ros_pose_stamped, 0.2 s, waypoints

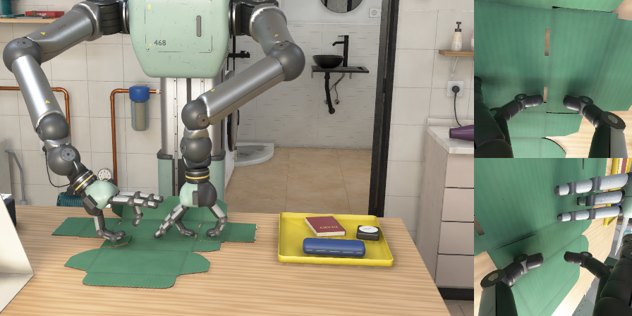R 605 -45 35, 6 68 -73, 6 73 68, 30, tips 0 -23 129, 23 103 129, 0 24 131, -23 103 129. L 539 116 2, 0 4 -100, 0 100 4, 28, tips 0 24 129, 23 -103 128, 0 -22 129, -23 -105 127. Base. Camera 2025 313 595, -97 -7 -25, -7 100 1
right_pose: {position: {x: 0.6047, y: -0.0446, z: 0.0354}, orientation: {x: 0.038, y: 0.929, z: 0.367, w: 0.015}}
right_gripper: {position: 0.0295}
right_thumb: {thumb_x: 0.0000, thumb_y: -0.0235, thumb_z: 0.1288}
right_index: {index_x: 0.0230, index_y: 0.1026, index_z: 0.1288}
right_middle: {middle_x: 0.0000, middle_y: 0.0237, middle_z: 0.1309}
right_ring: {ring_x: -0.0230, ring_y: 0.1026, ring_z: 0.1288}
left_pose: {position: {x: 0.5387, y: 0.1161, z: 0.0022}, orientation: {x: -0.002, y: -1.000, z: -0.021, w: 0.001}}
left_gripper: {position: 0.0285}
left_thumb: {thumb_x: 0.0000, thumb_y: 0.0242, thumb_z: 0.1288}
left_index: {index_x: 0.0230, index_y: -0.1035, index_z: 0.1276}
left_middle: {middle_x: 0.0000, middle_y: -0.0220, middle_z: 0.1289}
left_ring: {ring_x: -0.0230, ring_y: -0.1051, ring_z: 0.1266}
base: {forward: 0.0000, left: 0.0000, turn_left: 0.000}

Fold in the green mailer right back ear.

right_pose: {position: {x: 0.6049, y: -0.0432, z: 0.0320}, orientation: {x: 0.038, y: 0.927, z: 0.372, w: 0.016}}
right_gripper: {position: 0.0340}
right_thumb: {thumb_x: 0.0000, thumb_y: -0.0280, thumb_z: 0.1298}
right_index: {index_x: 0.0230, index_y: 0.1028, index_z: 0.1286}
right_middle: {middle_x: 0.0000, middle_y: 0.0242, middle_z: 0.1312}
right_ring: {ring_x: -0.0230, ring_y: 0.1028, ring_z: 0.1286}
left_pose: {position: {x: 0.5366, y: 0.1170, z: -0.0117}, orientation: {x: -0.002, y: -0.999, z: -0.049, w: 0.003}}
left_gripper: {position: 0.0445}
left_thumb: {thumb_x: 0.0000, thumb_y: 0.0255, thumb_z: 0.1299}
left_index: {index_x: 0.0230, index_y: -0.0990, index_z: 0.1311}
left_middle: {middle_x: 0.0000, middle_y: -0.0367, middle_z: 0.1361}
left_ring: {ring_x: -0.0230, ring_y: -0.1101, ring_z: 0.1191}
base: {forward: 0.0000, left: -0.0001, turn_left: 0.000}
